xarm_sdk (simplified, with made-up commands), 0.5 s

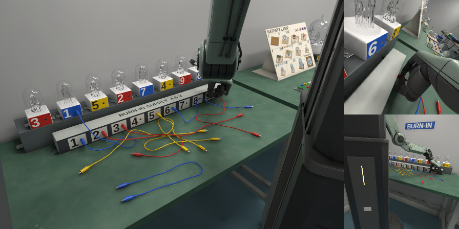R 232 -632 25, 13 -7 -99, -51 -86 0, 0, tips 22 44 127, 25 67 130, 8 54 75, -13 52 67. Base. Camera 8 427 554, 34 -79 -51, -92 -39 0
arm.set_servo_cartesian([232.5, -632.4, 24.9, -179.8, -8.5, -30.4])
arm.set_gripper_position(0)
arm.move_thumb(22.0, 43.8, 127.4)
arm.move_index(24.6, 67.5, 130.2)
arm.move_middle(8.3, 54.3, 75.2)
arm.move_ring(-13.5, 52.0, 67.2)
base.move(0.0, 0.0, 0.0)

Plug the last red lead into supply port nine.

arm.set_servo_cartesian([243.1, -637.5, 26.6, -180.2, -8.2, -30.9])
arm.move_thumb(25.6, 64.7, 115.3)
arm.move_index(29.6, 47.5, 116.1)
arm.move_middle(8.3, 54.3, 75.3)
arm.move_ring(-13.5, 52.0, 67.3)
base.move(0.1, 0.0, 0.0)
